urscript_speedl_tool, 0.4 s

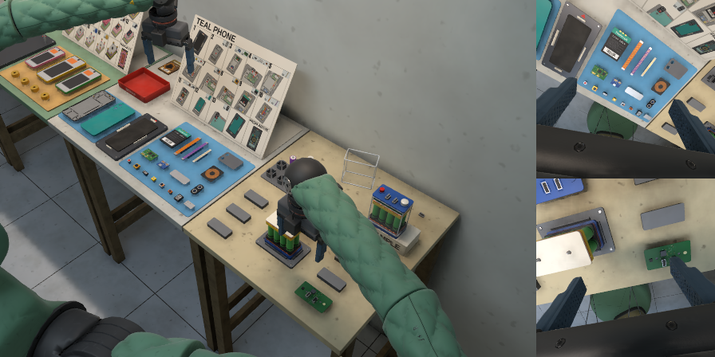R 74 959 746, 0 100 1, 73 1 -68, 100. L -261 786 1216, 0 100 0, 93 0 -37, 110. Camera 1882, 0 71 70, 100 0 0

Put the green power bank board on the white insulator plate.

speedl(in_tool([-0.061, 0.140, 0.086, 0.00, 0.00, 0.00]), a=5) # right
rq_move(23) # right
speedl(in_tool([0.002, -0.001, 0.001, 0.00, 0.00, 0.00]), a=5) # left
rq_move(0) # left
